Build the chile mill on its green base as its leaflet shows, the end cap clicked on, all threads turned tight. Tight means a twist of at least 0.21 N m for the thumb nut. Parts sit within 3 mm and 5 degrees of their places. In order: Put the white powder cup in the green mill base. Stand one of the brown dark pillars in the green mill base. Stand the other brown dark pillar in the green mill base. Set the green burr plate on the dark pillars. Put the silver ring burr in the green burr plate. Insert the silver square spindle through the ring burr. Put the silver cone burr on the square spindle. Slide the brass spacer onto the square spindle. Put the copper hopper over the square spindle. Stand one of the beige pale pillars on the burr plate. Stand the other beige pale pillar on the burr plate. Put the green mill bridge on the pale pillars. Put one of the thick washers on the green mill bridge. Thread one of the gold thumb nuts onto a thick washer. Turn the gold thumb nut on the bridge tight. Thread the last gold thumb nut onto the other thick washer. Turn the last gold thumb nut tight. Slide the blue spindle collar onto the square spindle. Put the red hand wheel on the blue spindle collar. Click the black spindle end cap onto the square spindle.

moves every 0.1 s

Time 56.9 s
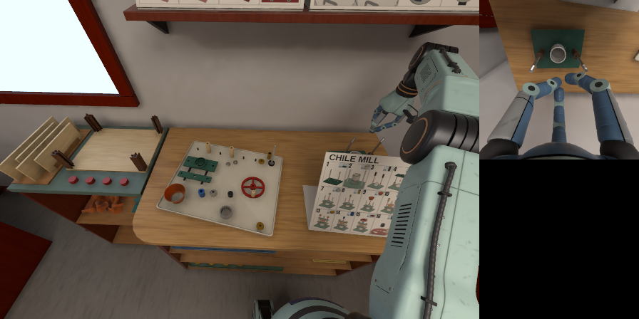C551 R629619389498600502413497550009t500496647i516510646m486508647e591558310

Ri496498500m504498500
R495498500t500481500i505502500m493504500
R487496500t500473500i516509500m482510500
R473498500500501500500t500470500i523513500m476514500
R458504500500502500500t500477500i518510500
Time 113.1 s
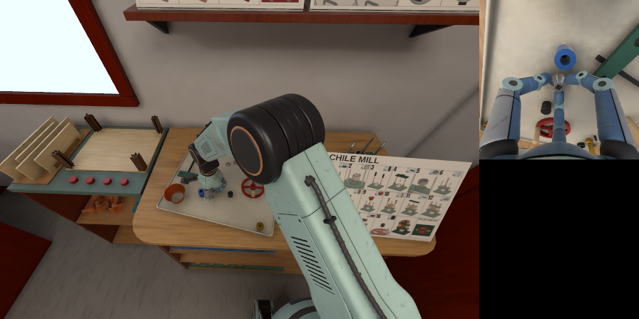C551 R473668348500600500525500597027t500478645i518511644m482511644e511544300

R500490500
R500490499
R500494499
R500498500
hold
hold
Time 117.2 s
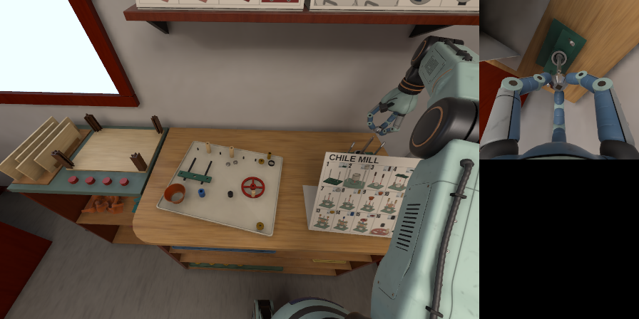C551 R626615383498600497502503600027t500478645i518510645m482511645e588550307

R501512500499505501500
R500511499
R500507499
hold
hold
R500501501
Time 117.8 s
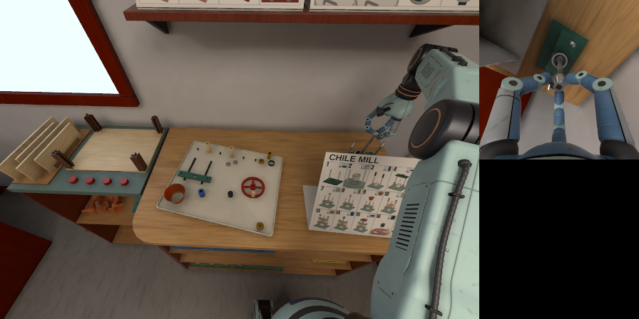C551 R626619382497600497505503600027t500478645i518510645m482511645e588551307

R500503501501499500500
R500505501
R500505500
R500506500
R500507500
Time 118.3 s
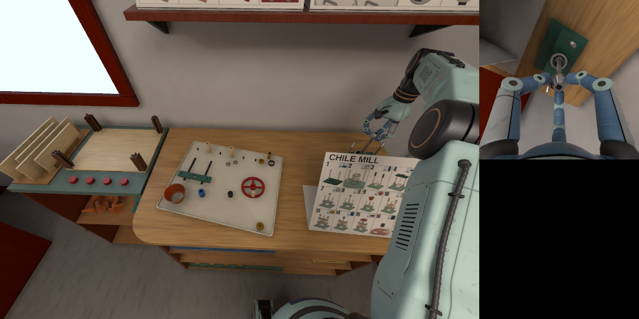C551 R626622383497600498504502600027t500478645i518510645m482511645e588551307

R500508500
R500509500
R500513500
R500519500
R500524500
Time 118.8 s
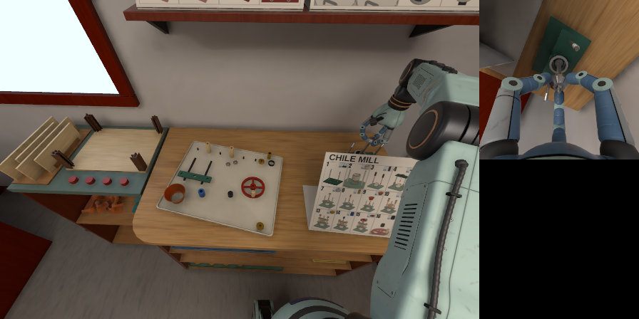C551 R626629383497600498504502600027t500478645i518510645m482511645e588552308

R500527500
R500527500
R500527500
R500522500
R500516500
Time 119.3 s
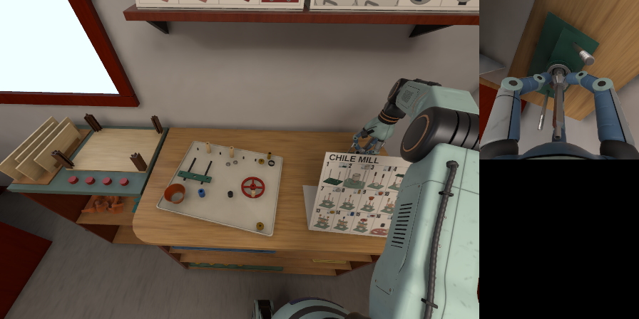C551 R626643383497600498504503600027t500478645i518510645m482511645e589556310

R500508500500500500500
hold
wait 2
Rt500504498i496497498m504497498
Rt500499500i499500500m501500500
Rt500498500i502501500m498501500
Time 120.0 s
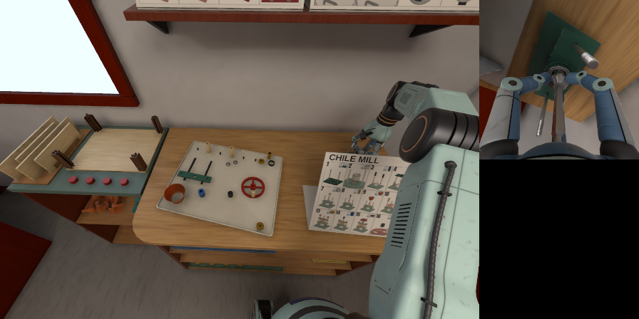C551 R626644383497600497504503600028t500477645i519511645m481511645e590557310

hold
R500495500i503501500m497501500
R500486500t500498501i503502501m497502501
R500474500t500498501i503502501m497502501
R500464500t500498501
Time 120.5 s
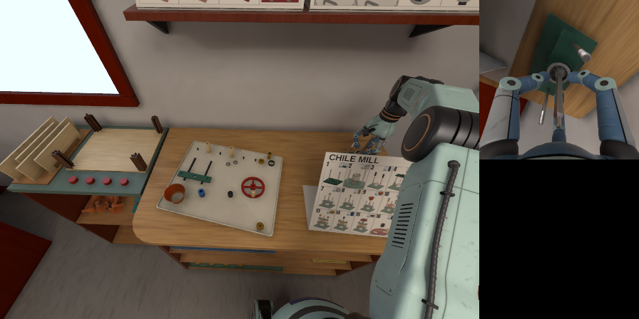C551 R626638383497600498504503600034t500474646i522512645m478513646e589555309

R499459499t500498501i502501501m498501501
R500457499
R491464501500497500500
R473477504500493500500
R458493507500489500500
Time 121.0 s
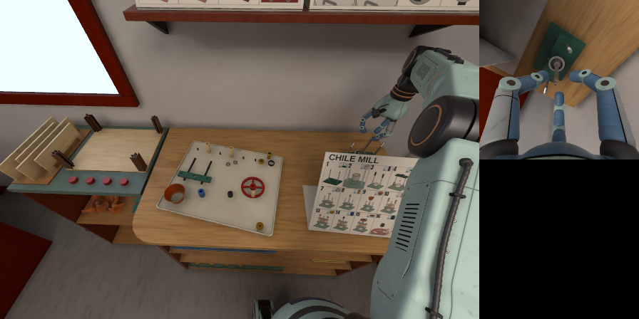C551 R621619383497600498499502600038t500473647i523513646m477514646e585548307

R450510508500487500500
R448522508501487500500
R449525508501486500500
R448525508501486500500
R448525509501486500500
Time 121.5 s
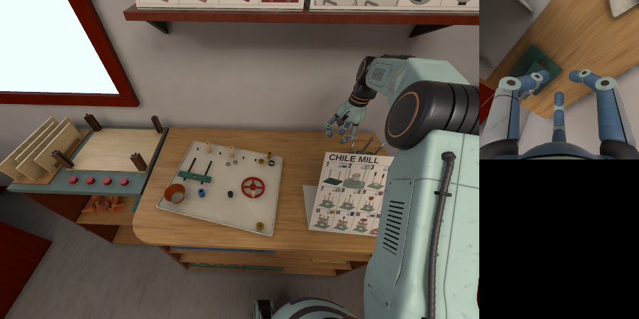C551 R593629388499600498474501597038t500473647i523513646m477514646e572543308

R448525509500486500500
R449525508500487500500
R449525508501487500500
R448525508501486500500
R448525508501486500500
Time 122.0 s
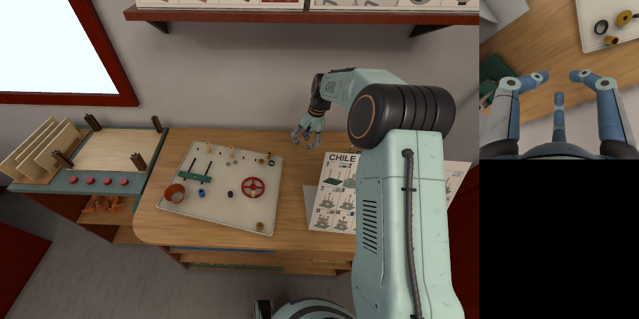C551 R565643392500600499450501586038t500473647i523513646m477514646e559547313

R448525508501486500500
R451524508500487500500
R454522507501488500500
R463518506501490501500
R474514504500493501500
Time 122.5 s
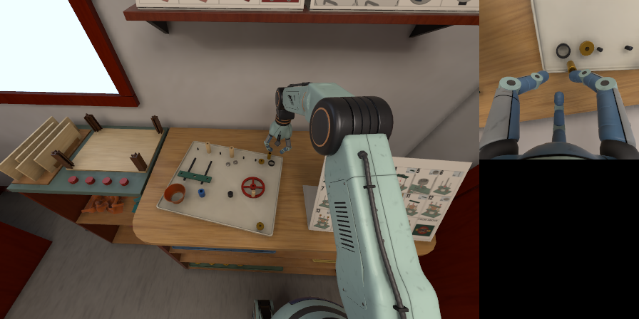C551 R539655396500600500431500572038t500473647i523513646m477514646e547555318

R485509503500496500500
hold
hold
hold
R498509499
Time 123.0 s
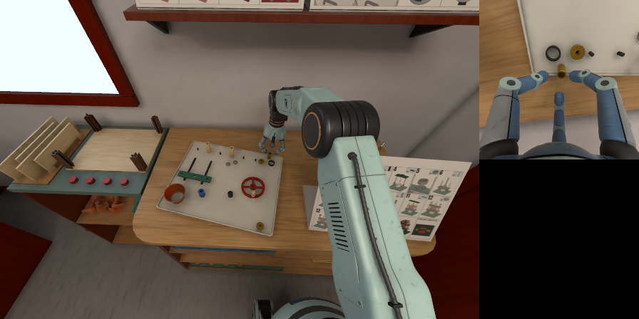C551 R536657397500600500428500570038t500473647i523513646m477514646e544557319

R496518498501500501500
R496522498
R499519499
R500512500
hold
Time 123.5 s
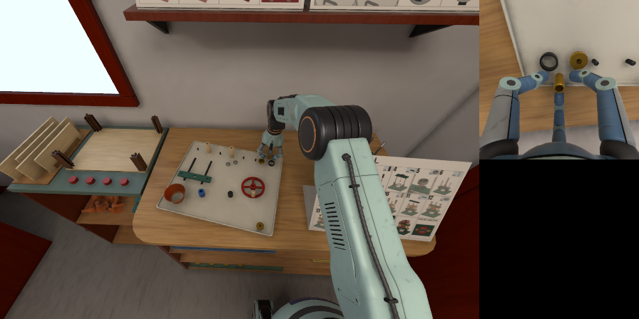C551 R534666396499600500428499570038t500473647i523513646m477514646e544561320

hold
hold
Rt500505500i496498500m504498500
hold
Rt500505500i496498500m504498500
Rt500505500i496498500m504497500
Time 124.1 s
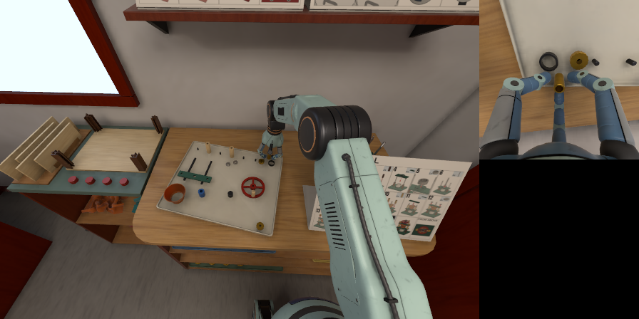C551 R534666396499600501428499570030t500477647i520512646m480512647e544561320

Rt500505500i496498500m504497500
Rt500505500i496498500m504497500
Rt500505500i496498500m504498500
Rt500505500i496498500m504498500
Rt500505500i496497500m505498500
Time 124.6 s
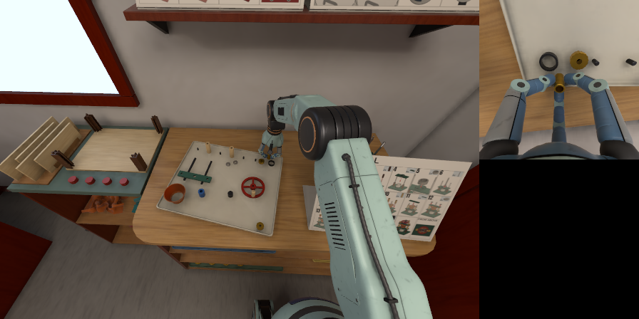C551 R534666396499600501428499570017t500485647i515509647m485508647e544561320

Rt500503500i496497500m505497500
Rt500502499i498499499m503498499
Rt500506496i492496495m507495495
Rt500511494i488493492m512493492
Rt500512494i486492492m514492491
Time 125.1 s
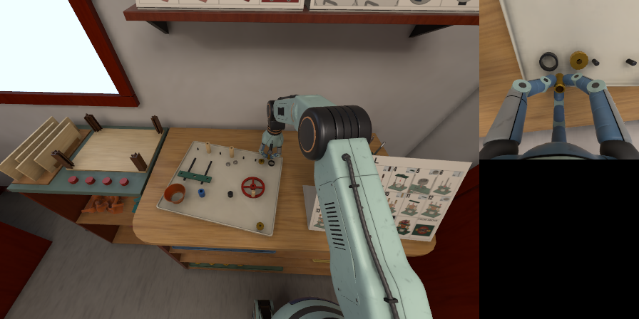C551 R534667396499600501428499570013t500487646i513508646m487507646e544561320

Rt500511495i487493493
Ri488493493m513493493
hold
hold
R500494500
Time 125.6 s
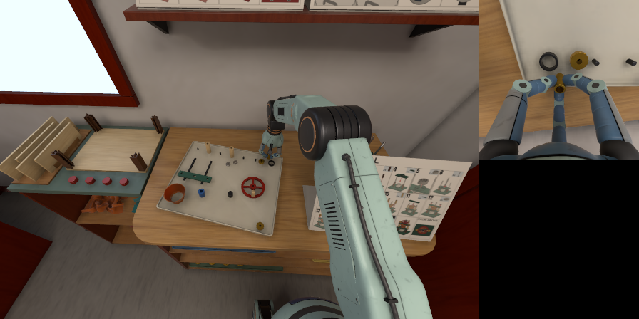C551 R534666396499600501428499570012t500487646i513508646m487507646e544561320

R501485500
R510476498
R527471496500498500500
R541470494499497500500
R549471493499496500500
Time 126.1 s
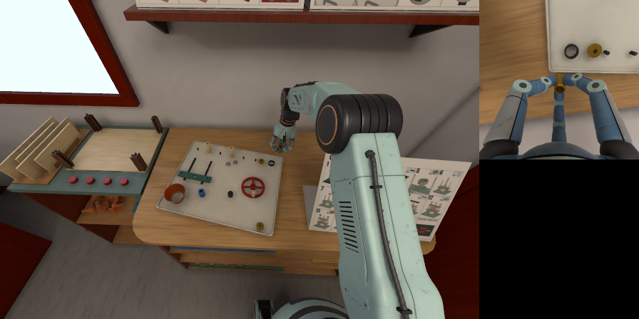C551 R547652394499600500426499567012t500487646i513508646m487507646e549552316

R552472492500496500500
R552473492500496500500
R552474492499496500500
R553473492499496500500
R553473492500495499500
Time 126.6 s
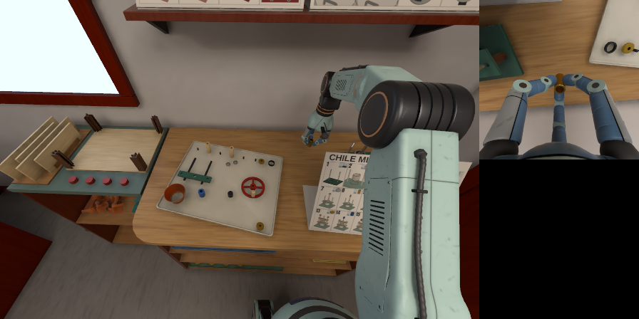C551 R576637390498600500421499561012t500487646i513508646m487507646e563544310

R553473492500495499500
R552473492500496500500
R552474493499496500500
R552473493499496500500
R552474492500496500500
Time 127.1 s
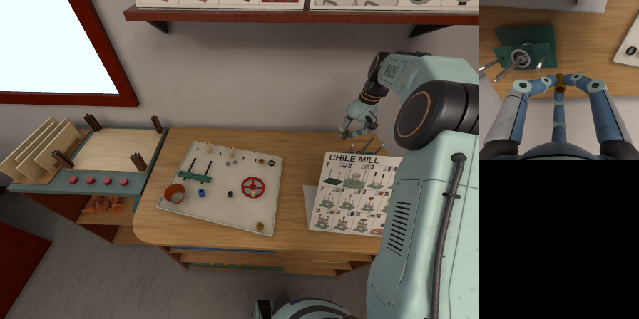C551 R605623386498600500416498554012t500487646i513508646m487507646e576542306

R550475492500496500500
R547477493500496499500
R539481494500497499500
R527487496
R515493498500499500500
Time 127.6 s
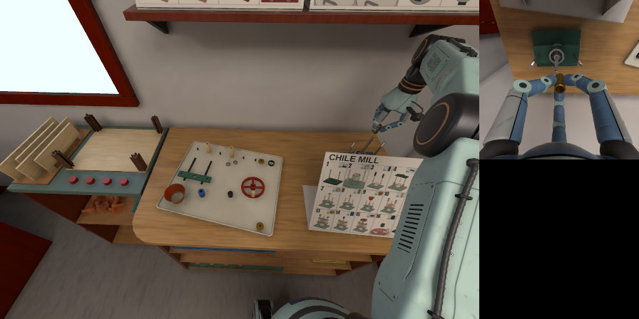C551 R626612383498600500413498550012t500487646i513508646m487507646e586547305

R506498499
hold
hold
R500503501499500498500
R500505501499500497500
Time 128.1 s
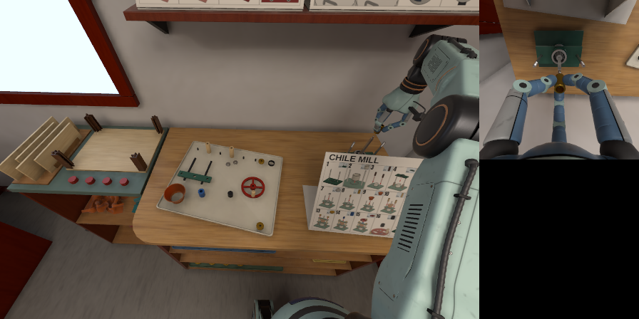C551 R627613383500600499413500549012t500487646i513508646m487507646e587548306

R500506500
R499506500
R500504500
hold
hold
hold
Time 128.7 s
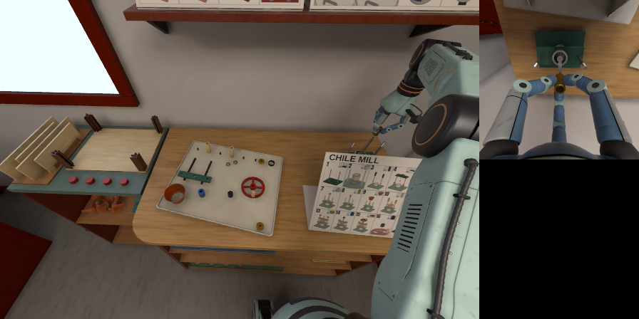C551 R627615383501600499413501549012t500487646i513508646m487507646e587548306

R500502500
R500504500
R500505500
R499505500i488492494m513492493
R499506500
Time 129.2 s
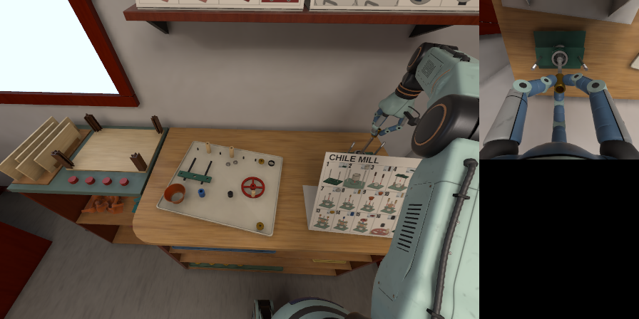C551 R627617383500600499413501549012t500487646i513508646m487507646e587548306

R500507500
R500509500
R500510500
R500515500
R500521500
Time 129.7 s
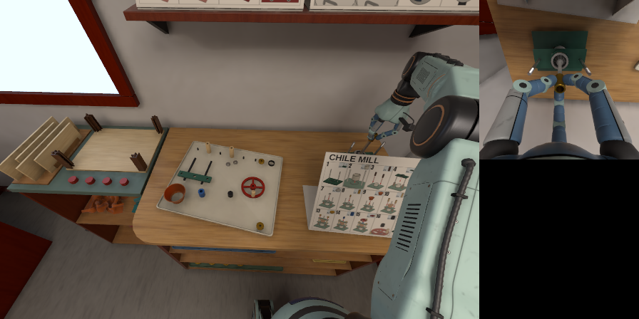C551 R627623383501600499413501549012t500487646i513507646m487507646e587549306

R500526500
R500528500
R500528500
R500527500
R500523500
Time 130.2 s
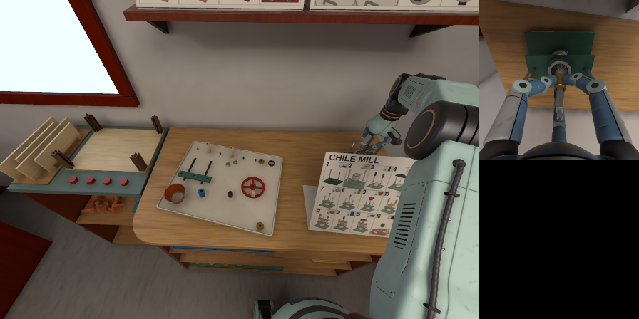C551 R626639382500600499413501549012t500487646i513507646m487507646e588552308

R500517500
R500509499
hold
R500501500
hold
hold
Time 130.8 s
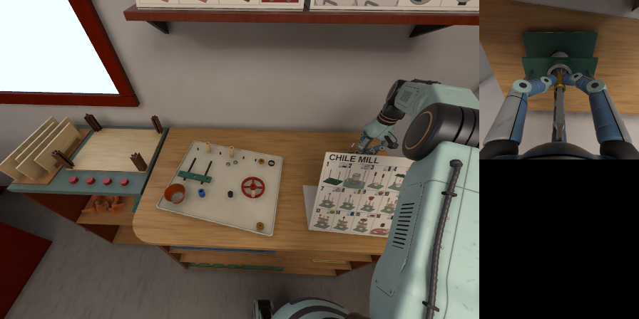C551 R627642382501600499413501549012t500487646i513507646m487507646e588554309

Rt500507497i492495496m508494496
Rt500502499i498499499m502499499
Rt500498500i501501500m499501500
Rt500497500i503502500m497502500
Rt500493500i506503500m495503500
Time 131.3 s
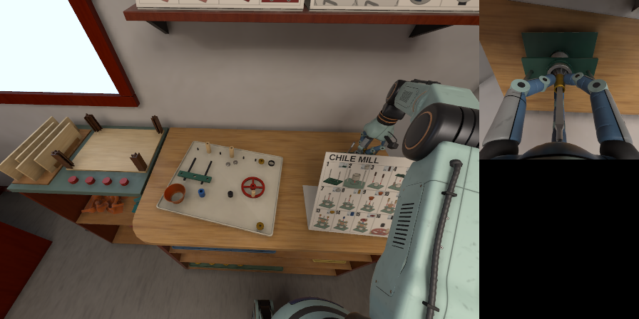C551 R626643382501600499413501549017t500484647i515509646m485509647e588554309

Rt500480500i517510500m483510500
Rt500471500i525514500m475514500
Rt500467500i529517500m471517500
Ri521512500
hold
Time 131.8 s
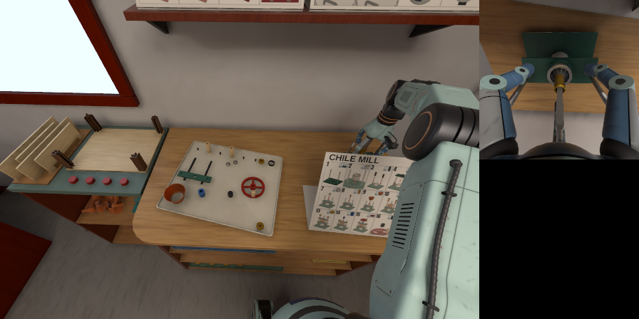C551 R626643382501600499413501549090t500446647i546527647m454526647e588554309

hold
hold
R500497500t500499500
R500488500
R500477500
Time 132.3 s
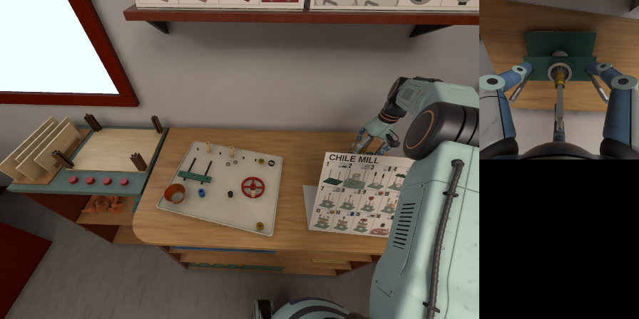C551 R626640382501600499413501549096t500444647i548528647m452528647e588553308

R500466499
R499460499
R496458500
R486465500
R466483500
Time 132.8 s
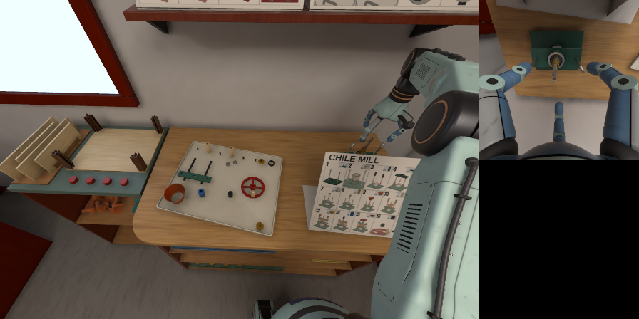C551 R622619382501600499413501549096t500444647i549528647m452528647e585546305

R449500501500501500500
R442508501
R442510500
R442511500500501501500
R442511500
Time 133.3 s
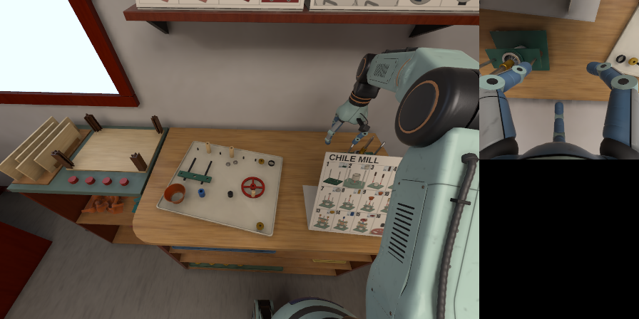C551 R590624383501600500414501551096t500444647i549528647m452528647e570536302

R442511500
R441511499
R441511497500501501500
R442511495
R442511494
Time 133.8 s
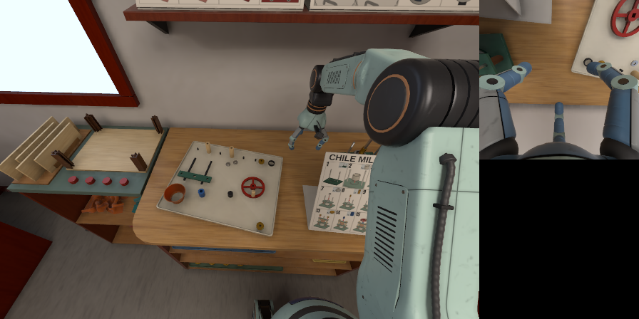C551 R558630381501600500414501552096t500444647i549528647m452528647e556532301

R443511492500501501500
R443512491
R443511489
R443511488
R443511486500501500500
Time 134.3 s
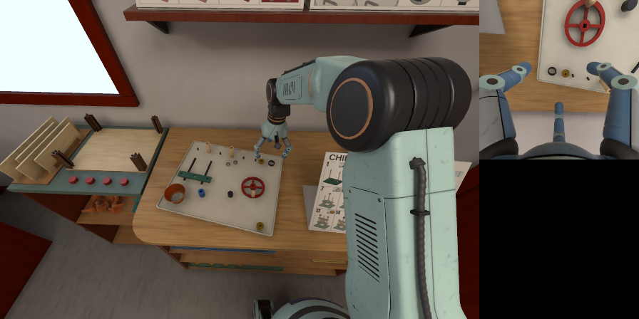C551 R527636375501600500415501553096t500444647i549528647m452528647e543532300

R444511485
R444511484500501501500
R444511484
R444511483
R445512482
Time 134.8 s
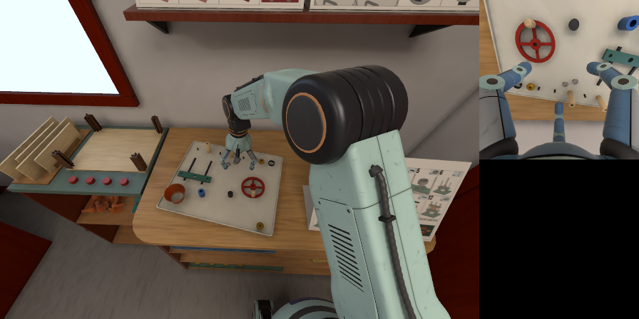C551 R496642366501600500416501554096t500444647i549528647m452528647e529534299

R445511481500501501500
R445511480
R445511480
R445511480500501501500
R445511480
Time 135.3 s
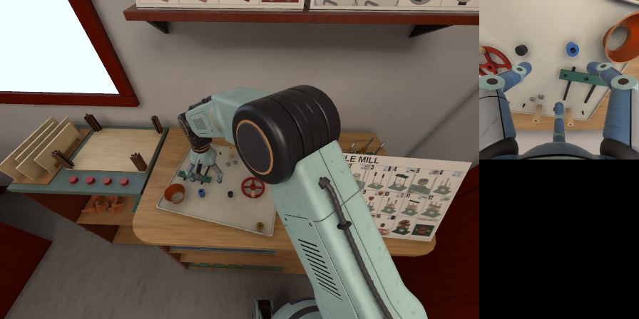C551 R466649355501600500417501556096t500444647i549528647m452528647e513540297

R445511480
R447511481
R450510482
R456509484500501501500
R469508489
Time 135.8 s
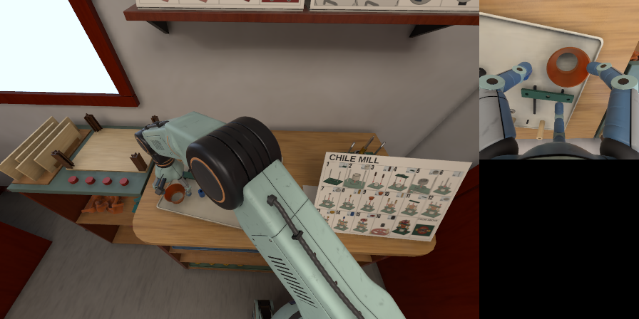C551 R439654345501600500417501556096t500444647i549528647m452528647e498550294

R480506493
R492502497
R498500499
hold
hold
R501508499
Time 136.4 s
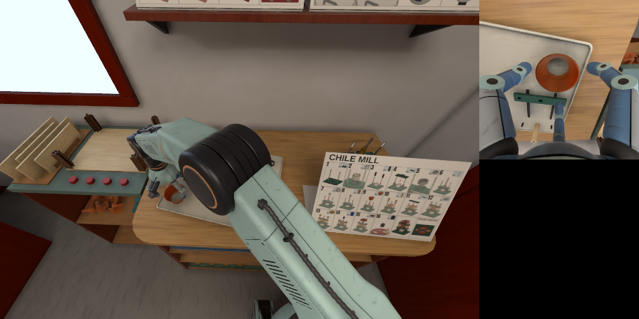C551 R436655344500600500417500556096t500444647i549528647m452528647e495553293

R502515498
R502517498
R501514499
R500509500
hold
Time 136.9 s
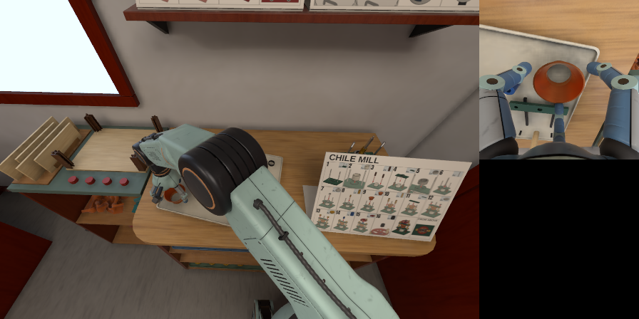C551 R436662343500600500417500556096t500444647i549528647m452528647e494556295

hold
hold
Rt500512500i490494500m510494500
hold
Ri491495500m509495500
Rt500503499i495497499m505497499
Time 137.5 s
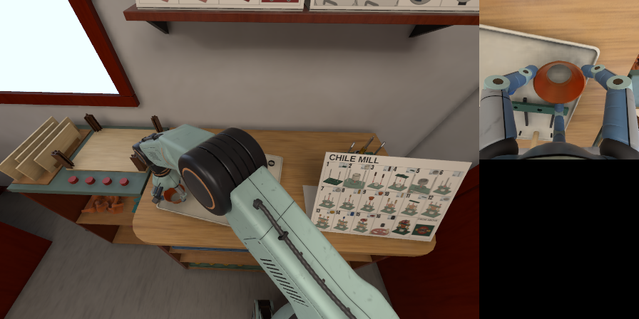C551 R436662343500600500417500556076t500454647i540523647m460523647e494556295

Rt500503499i495497499m506497499
hold
Rm505497500
hold
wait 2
R501495500
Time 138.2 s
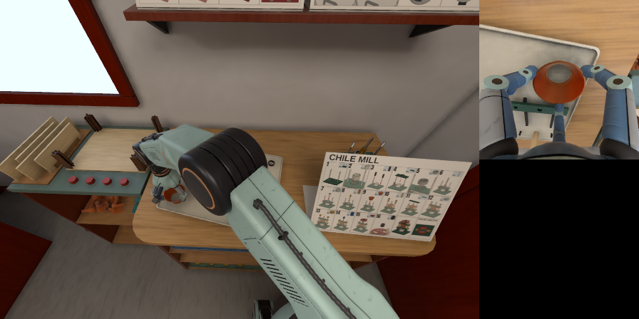C551 R436662343500600500417500556075t500455646i540523647m460523647e494556295

R503486501
R513477503501500500500
R528471506
R541472510
R550478512501499499500
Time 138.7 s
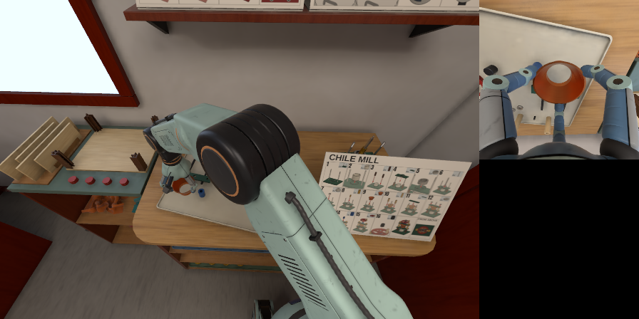C551 R447650346499600501417499556075t500455646i540523647m460523647e502544293

R555483513
R556484513501499500500
R556485514
R557485514501499499500
R556486513
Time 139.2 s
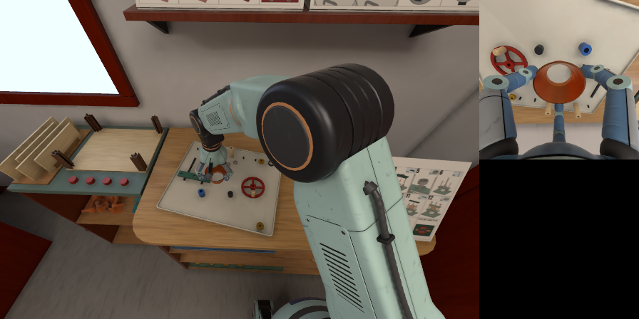C551 R481641354499600503416498554075t500455646i540523647m461523647e520531292

R555486513501500499500
R556485513501500499500
R556485513501499499500m504496499
R556486514501499499500
R556486514
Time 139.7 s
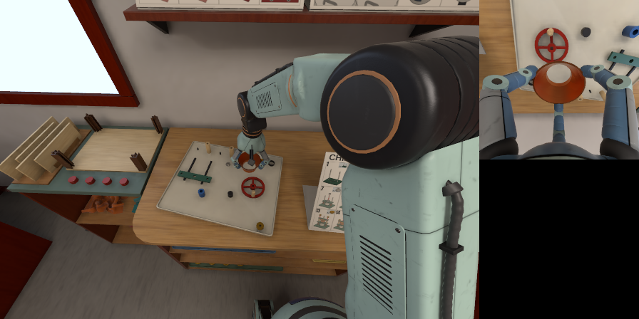C551 R512633362499600505416497553075t500454646i539523647m460522647e536524289

R556485513501500499500
R556486513501499499500
R556486513501499499500
R556486513502499499500
R556485513
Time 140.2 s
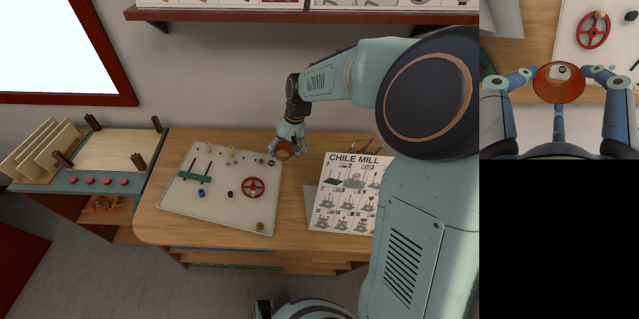C551 R539626368499600507415496552075t500454646i539523646m460522647e548521288

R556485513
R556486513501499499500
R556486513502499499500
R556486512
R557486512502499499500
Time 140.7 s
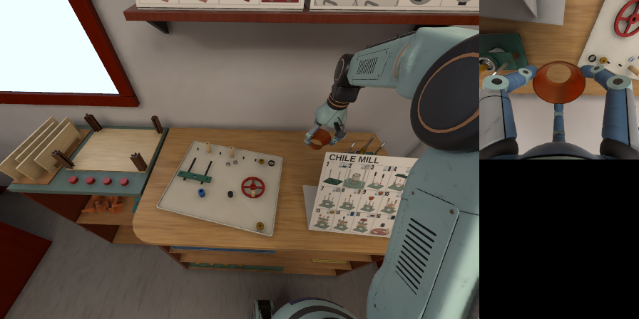C551 R574617376500600510414495551075t500454646i539523646m460522647e559522289

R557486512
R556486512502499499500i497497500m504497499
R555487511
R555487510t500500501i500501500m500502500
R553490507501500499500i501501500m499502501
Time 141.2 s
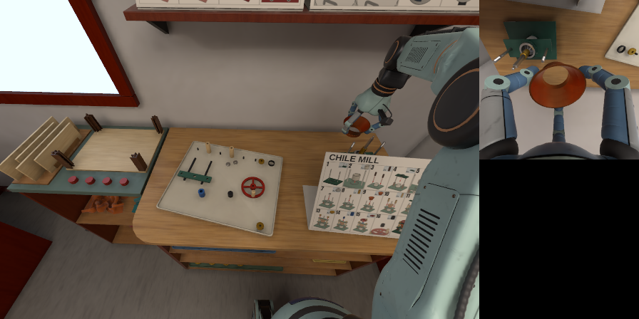C551 R604610382500599512413494549070t500456647i537521646m463521646e572529294

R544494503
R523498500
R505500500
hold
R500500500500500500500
